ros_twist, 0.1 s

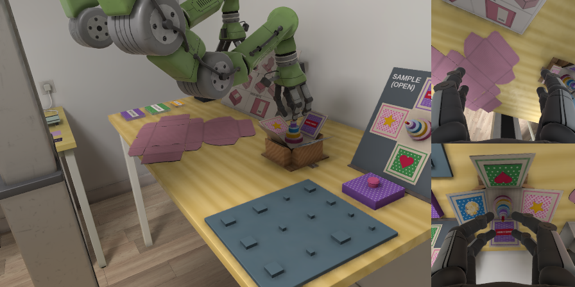R 583 -38 147, 16 0 -99, 2 100 0, 29, tips 19 -22 146, 18 22 146, -18 23 146, -18 -22 147. L 575 273 249, 0 0 -100, 31 -95 0, 126, tips 18 74 147, 18 -74 147, -18 -74 147, -18 74 147. Base. Camera -50 -779 476, 40 83 -39, 87 -48 -10

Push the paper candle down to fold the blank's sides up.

right_twist: {linear: {x: 0.030, y: 0.001, z: 0.023}, angular: {x: 0.00, y: -0.23, z: -0.01}}
right_gripper: {position: 0.022}
right_thumb: {thumb_x: 0.000, thumb_y: 0.000, thumb_z: 0.000}
right_index: {index_x: 0.000, index_y: 0.000, index_z: 0.000}
right_middle: {middle_x: 0.000, middle_y: -0.010, middle_z: -0.005}
right_ring: {ring_x: 0.000, ring_y: 0.020, ring_z: -0.005}
left_twist: {linear: {x: 0.000, y: 0.000, z: 0.000}, angular: {x: 0.00, y: 0.00, z: 0.00}}
left_gripper: {position: 0.126}
left_thumb: {thumb_x: 0.000, thumb_y: 0.000, thumb_z: 0.000}
left_index: {index_x: 0.000, index_y: 0.000, index_z: 0.000}
left_middle: {middle_x: 0.000, middle_y: 0.000, middle_z: 0.000}
left_ring: {ring_x: 0.000, ring_y: 0.000, ring_z: 0.000}
cmd_vel: {linear: {x: 0.000, y: 0.000}, angular: {z: 0.00}}
